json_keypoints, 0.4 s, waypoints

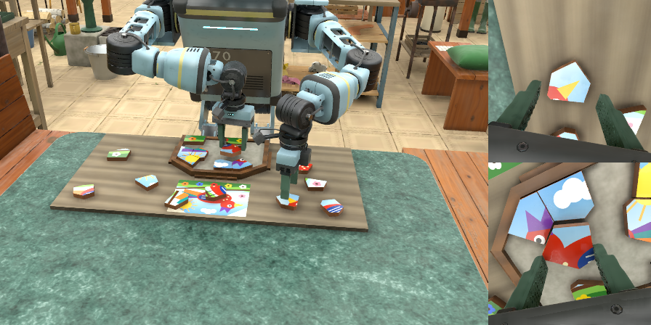R 424 40 72, 0 0 -100, -16 -99 0, 56. L 619 208 65, 0 0 -100, -96 27 0, 67. Base. Camera 1633 176 716, -86 -7 -50, -10 100 2
{"right": {"points": [424.5, 40.6, 192.4, 430.4, 77.7, 72.3, 418.3, 3.1, 72.5]}, "left": {"points": [619.6, 207.8, 185.0, 577.6, 219.3, 65.1, 661.0, 196.3, 64.9]}, "base": [0.0, 0.0, 0.000]}

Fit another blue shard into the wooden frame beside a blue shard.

{"right": {"points": [423.7, 41.7, 176.2, 428.4, 74.0, 56.1, 418.4, 8.8, 56.3]}, "left": {"points": [618.7, 208.1, 163.5, 576.8, 219.7, 43.6, 660.2, 196.8, 43.4]}, "base": [0.0, -0.3, 0.000]}
